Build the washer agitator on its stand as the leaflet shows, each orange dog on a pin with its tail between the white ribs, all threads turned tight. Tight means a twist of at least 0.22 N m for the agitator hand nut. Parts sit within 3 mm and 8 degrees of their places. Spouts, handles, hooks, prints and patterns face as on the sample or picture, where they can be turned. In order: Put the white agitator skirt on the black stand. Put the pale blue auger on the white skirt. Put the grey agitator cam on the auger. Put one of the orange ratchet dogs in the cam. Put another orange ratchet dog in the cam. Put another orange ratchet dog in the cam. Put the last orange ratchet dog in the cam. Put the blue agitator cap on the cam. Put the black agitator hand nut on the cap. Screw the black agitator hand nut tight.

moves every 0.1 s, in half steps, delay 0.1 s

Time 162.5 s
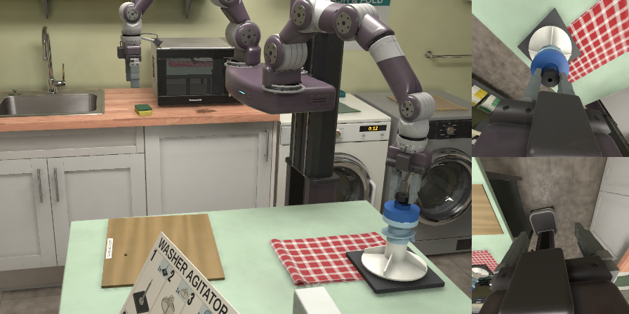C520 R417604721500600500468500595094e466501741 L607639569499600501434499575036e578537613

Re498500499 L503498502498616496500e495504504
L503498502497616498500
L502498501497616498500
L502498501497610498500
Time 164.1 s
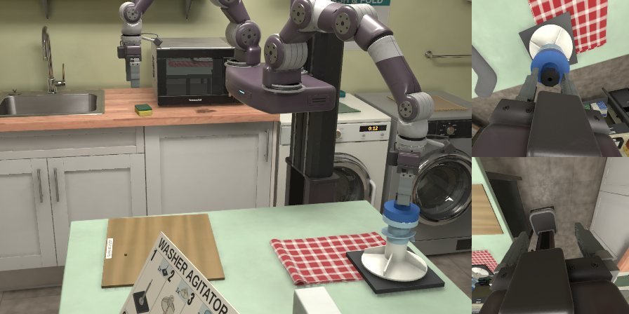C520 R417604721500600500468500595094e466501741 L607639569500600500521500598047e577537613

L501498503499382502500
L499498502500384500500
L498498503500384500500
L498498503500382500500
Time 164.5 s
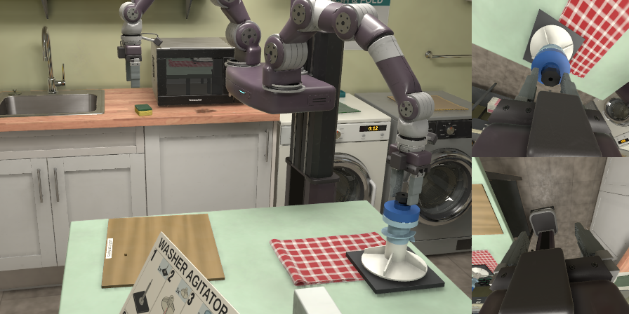C520 R417604721500600500468500595094e466501741 L607639569500600500434500575047e577537613

L501498503500384500500
L501500503499382502500
L501500503499382502500
L501498503501382503500
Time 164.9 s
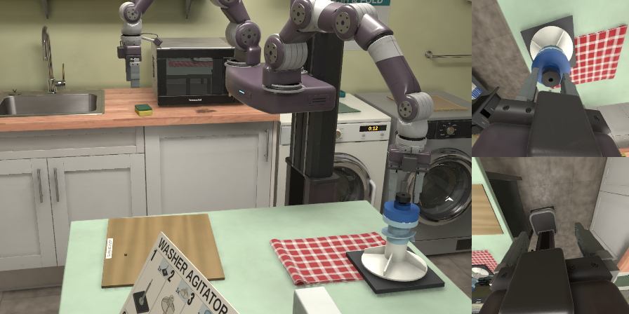C520 R417604721500600500468500595094e466501741 L607640569500600500400500501047e577537613

L499496502502384501500
L499498502500384500500
L499498502500384500500
L501498503499384502500
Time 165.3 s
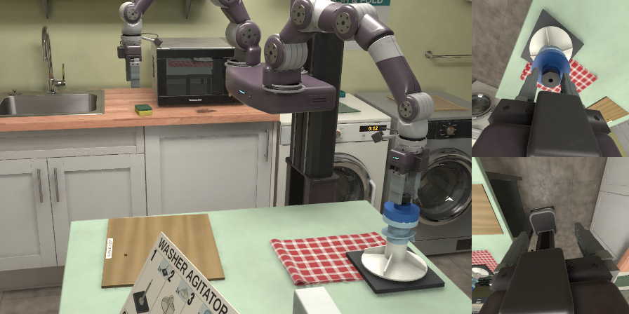C520 R417604721500600500468500595094e466501741 L607639569500600500432500426047e577537613

L501498503500384500500
L501498503500384500500
Re499500502 L499498502500382500500e498506503
L499498502500384500500
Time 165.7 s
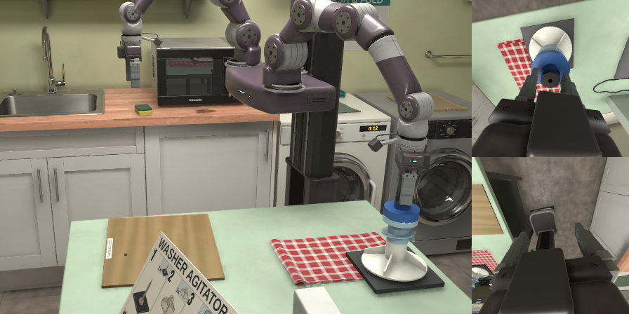C520 R417604721500600500468500595094e466501741 L607639569500600500499500400047e577537613

L499498502500384500500
L499496502498384499500
L501498503498382499500
L501498503499384502500
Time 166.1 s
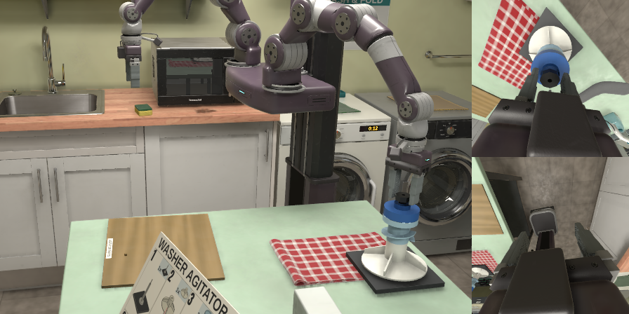C520 R417604721500600500468500595094e466501741 L607639569500600500574500433047e577537613

L501498503499384502500
L499498502500384500500
L499498502500392500500
L499498502500432500500
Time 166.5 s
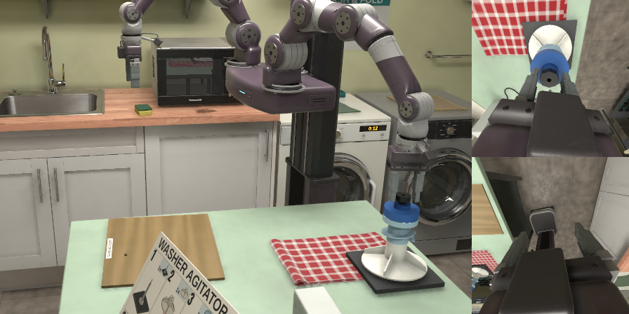C520 R417604721500600500468500595094e466501741 L607639569500600500598500519047e577537613

L501498503500474500500
hold
L501498503500500500460
L499498502500500500460
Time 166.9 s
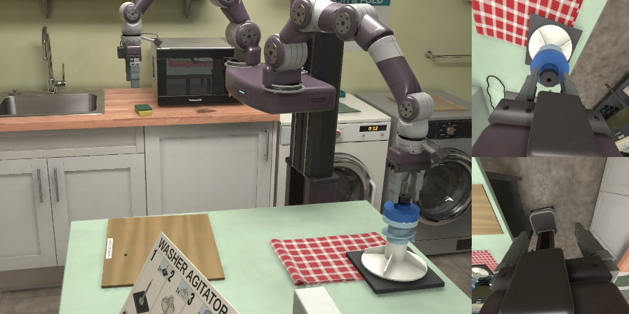C520 R417604721500600500468500595094e466501741 L607639569500600500595500530046e577537613

L501498503498500499463
hold
L502498504500508500500
L501498503500546500500
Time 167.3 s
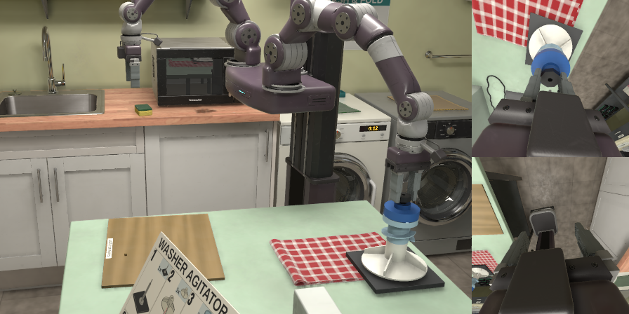C520 R417604721500600500468500595094e466501741 L607639569500600500595500530037e577537613

L501498503500590500500
L501498503500612500500
L502498504500616500500
L502498504501616498500
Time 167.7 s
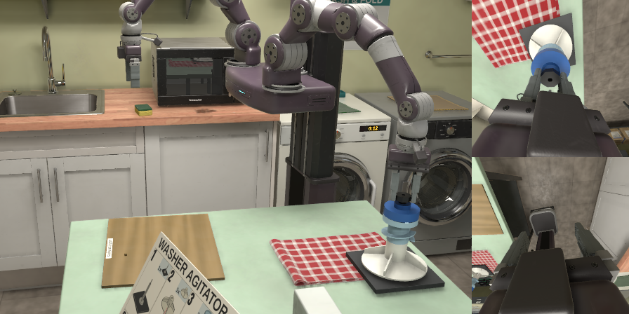C520 R417604721500600500468500595094e466501741 L607639569499600500591501459037e577537613

L502498504499618497500
L502498504499618497500
L503498502499616497500
L503498502499616497500
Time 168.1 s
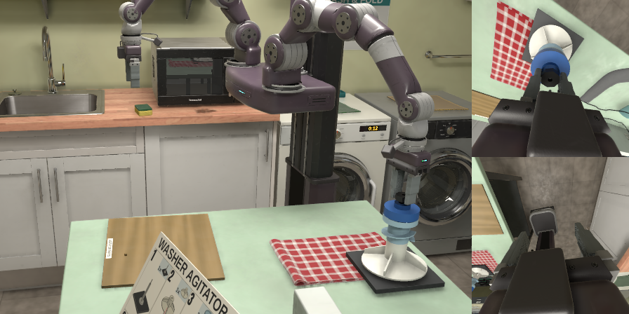C520 R417604721500600500468500595094e466501741 L607639569499600500530500405037e577537613

L503498502499616497500
L503498502498616499500
L503498502498618499500
L502498501498618499500
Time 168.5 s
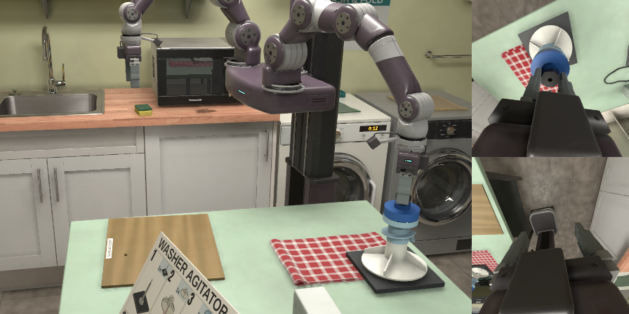C520 R417604721500600500468500595094e466501741 L607640569499600500458500409037e577537613

L502498501498616499500
Re499500502 L502498501498616499500e498506503
L503498502498616499500
L502498501498616499500
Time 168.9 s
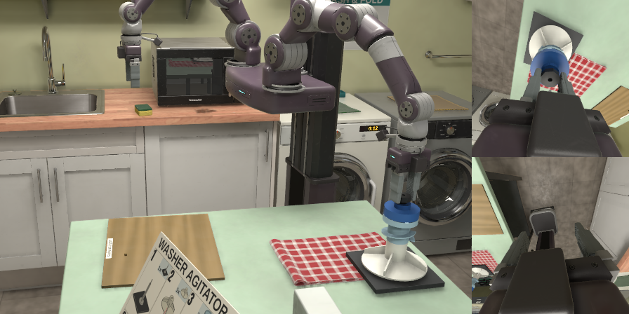C520 R417604721500600500468500595094e466501741 L607640569499600500402499480037e577537613

L502498501498616499500
L502498501499618497500
L502498501499618497500
L502498501499618497500
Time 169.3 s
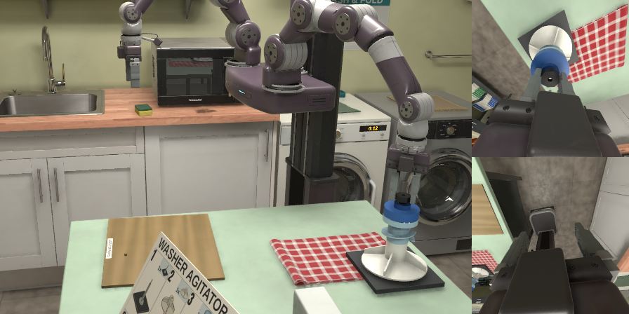C520 R417604721500600500468500595094e466501741 L607640569499600501414499551037e577537613

L501498503498616499500
L501498503498616499500
L501498503498618499500
L501498503498620499500
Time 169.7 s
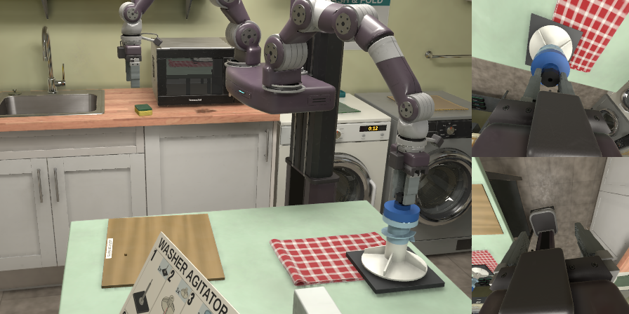C520 R417604721500600500468500595094e466501741 L607640569499600501489499599036e577537613

L501498503498612499500
L501498503498572499500
hold
hold
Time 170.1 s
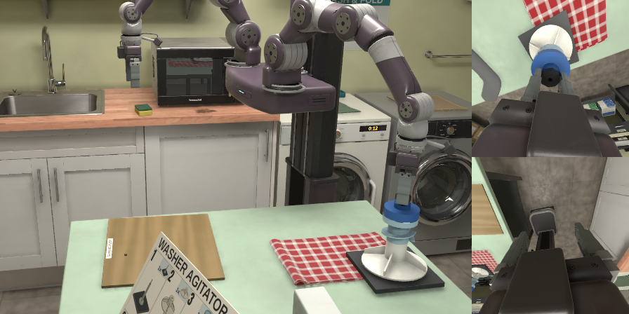C520 R417604721500600500468500595094e466501741 L607640569500600500540500592036e577537613

L501498503500504500500
hold
L501498503500504500524
hold
hold
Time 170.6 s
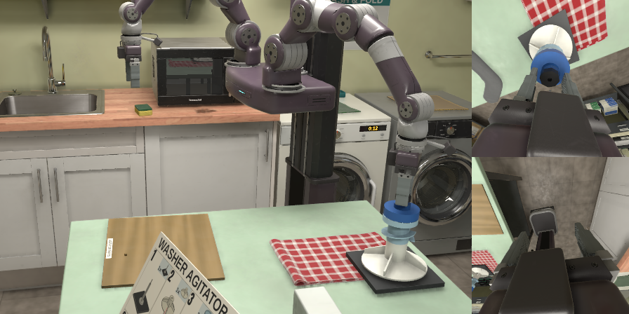C520 R417604721500600500468500595094e466501741 L607640569500600500541500591060e577537613

hold
L499496502498500499534
L499490502
L497478505500500500500
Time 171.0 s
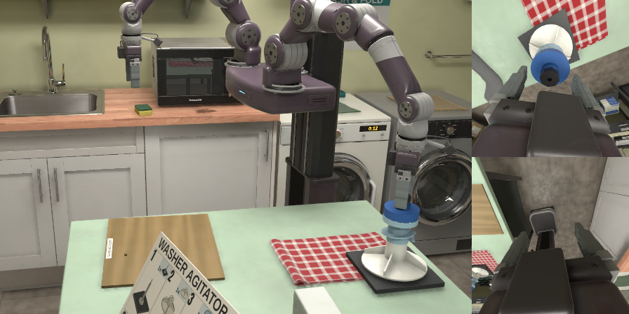C520 R417604721500600500468500595094e466501741 L607639569500600500541500591094e577537613

L494460510
L489444517
L483438527
L476440537
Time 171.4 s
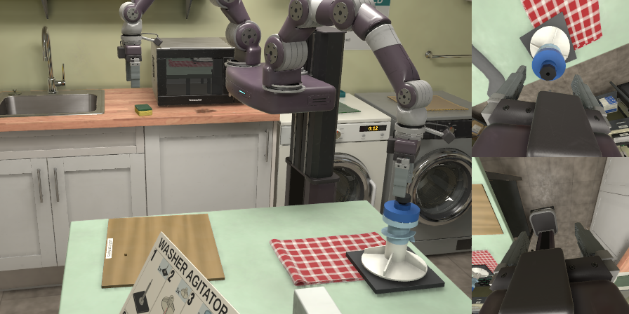C520 R417604721500600500468500595094e466501741 L606631571500600500541500591094e575531616

L474452540
L477466535
L484478525
L492488516
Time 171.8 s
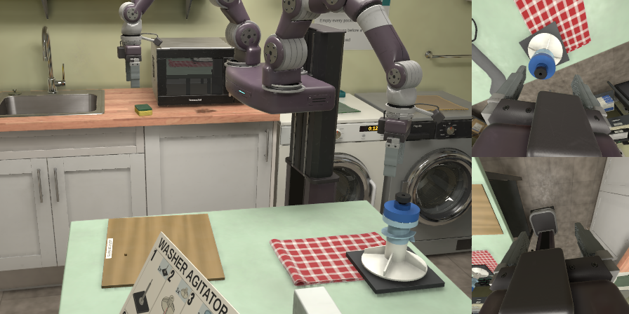C520 R417604721500600500468500595094e466501741 L601622578501600499541500591094e571520622

L496494509
hold
hold
hold
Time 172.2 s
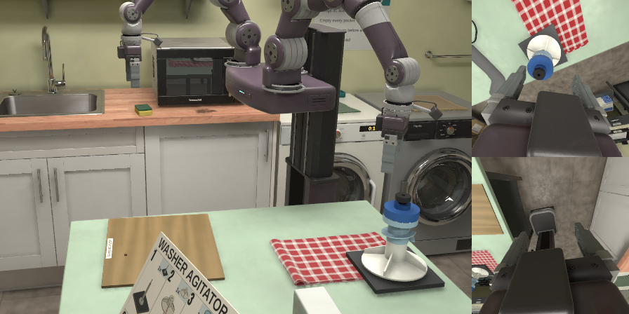C520 R417604721500600500468500595094e466501741 L600621579500600500541500591094e570519624

hold
hold
hold
hold
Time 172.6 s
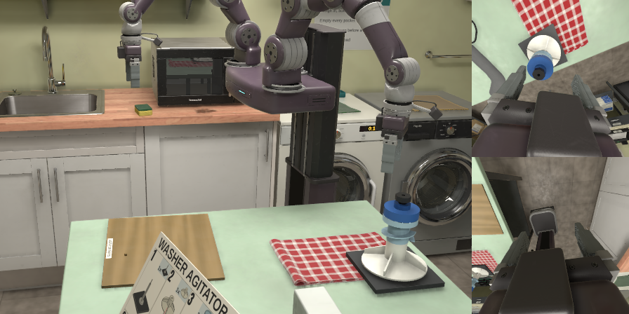C520 R417604721500600500468500595094e466501741 L600621579500600500541500591094e570519624

hold
hold
hold
hold
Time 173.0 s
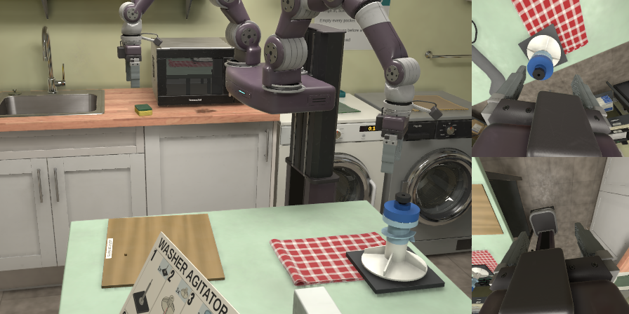C520 R417604721500600500468500595094e466501741 L600621579500600500541500591094e570519624

done
